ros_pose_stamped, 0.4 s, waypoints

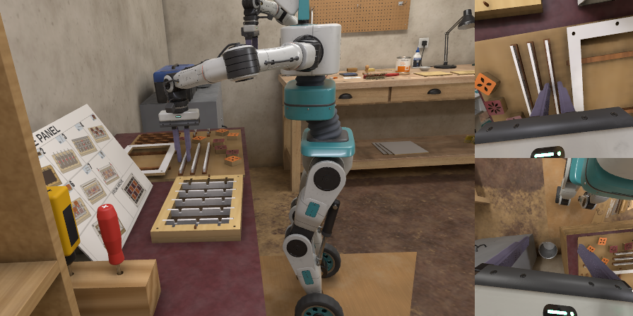R 310 -208 281, 0 0 -100, 0 100 0, 128. L 449 367 28, 0 0 -100, 97 25 0, 20. Base. Camera -19 1447 450, 23 -91 -35, -97 -23 -5
right_pose: {position: {x: 0.3097, y: -0.2080, z: 0.2812}, orientation: {x: 0.000, y: 1.000, z: 0.000, w: 0.000}}
right_gripper: {position: 0.1280}
left_pose: {position: {x: 0.4491, y: 0.3672, z: 0.0282}, orientation: {x: -0.613, y: -0.790, z: 0.002, w: 0.001}}
left_gripper: {position: 0.0203}
base: {forward: 0.0000, left: 0.0000, turn_left: 0.000}

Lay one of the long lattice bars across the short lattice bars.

left_pose: {position: {x: 0.4490, y: 0.3672, z: 0.0286}, orientation: {x: -0.614, y: -0.790, z: 0.001, w: 0.001}}
left_gripper: {position: 0.0003}
